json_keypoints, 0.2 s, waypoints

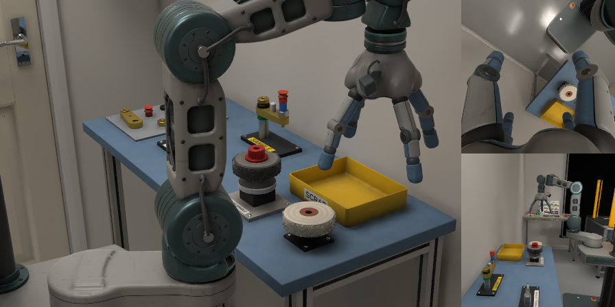R 497 -115 273, 0 0 -100, 5 100 0, 160, tips 0 -93 158, 93 0 158, 0 93 158, -93 0 158. Base. Camera -142 -1010 746, 37 84 -40, 91 -41 -3
{"arm": {"points": [497.2, -114.6, 393.0, 492.9, -204.7, 272.9, 501.4, -24.5, 273.0], "thumb": [0.0, -93.3, 157.5], "index": [93.1, 0.0, 157.6], "middle": [0.0, 93.1, 157.6], "ring": [-93.1, 0.0, 157.6]}, "base": [0.0, 0.0, 0.000]}

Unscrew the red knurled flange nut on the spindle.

{"arm": {"points": [515.9, -67.7, 380.9, 501.5, -156.7, 260.8, 530.3, 21.4, 260.9]}, "base": [0.1, 0.0, 0.000]}
